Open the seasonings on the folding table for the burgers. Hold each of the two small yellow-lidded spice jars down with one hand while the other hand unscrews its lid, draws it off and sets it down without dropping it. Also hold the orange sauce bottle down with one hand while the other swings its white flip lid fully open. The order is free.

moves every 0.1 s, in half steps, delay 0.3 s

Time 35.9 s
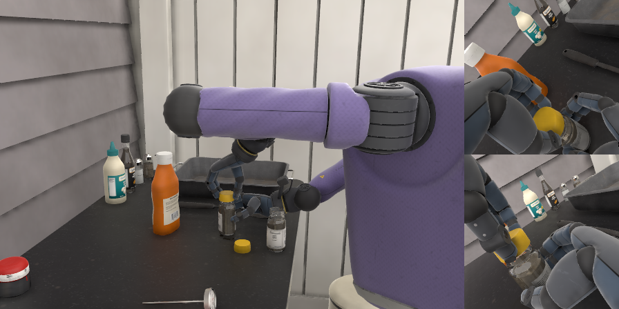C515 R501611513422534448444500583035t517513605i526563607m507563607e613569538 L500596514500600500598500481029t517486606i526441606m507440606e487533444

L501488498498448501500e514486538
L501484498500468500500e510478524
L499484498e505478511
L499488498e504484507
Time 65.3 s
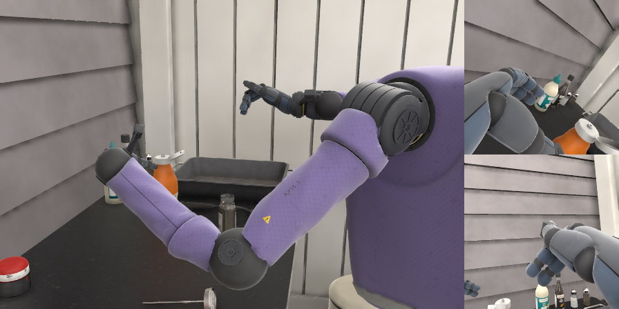C515 R511544521415544472449442564000t544584567i526541607m507541607e624545559 L448571492543535584589500455080t517508605i526412606m507412606e507583404

hold
hold
hold
hold
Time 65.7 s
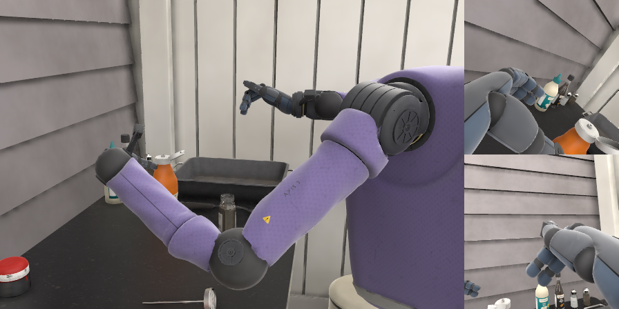C515 R511544521415544472449442564000t544584567i526541607m507541607e624545559 L448571492543535584589500455080t517508605i526412606m507412606e507583404

done
